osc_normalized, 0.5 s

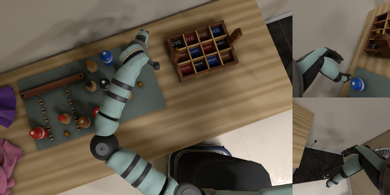R 418 -404 1052, 0 0 -100, 96 -30 0, 81, tips 13 -10 103, 18 89 104, 3 90 105. L 638 373 993, 5 4 -100, -98 18 -5, 47, tips 13 -10 104, 17 -69 105, 3 -69 105. Base. Camera 315 356 1978, 12 0 -99, 1 -100 0

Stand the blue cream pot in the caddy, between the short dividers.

[0.000, 0.002, 0.001, 0.000, 0.000, 0.000, -1.00, 0.000, 0.000, 0.000, 0.000, 0.000, 0.000, 0.000, 0.000, 0.000, 0.038, 0.323, -0.403, -0.080, 0.063, 0.333, -0.16, 0.000, 0.000, 0.000, 0.000, 0.000, 0.000, 0.000, 0.000, 0.000, 0.000, 0.000, 0.000]
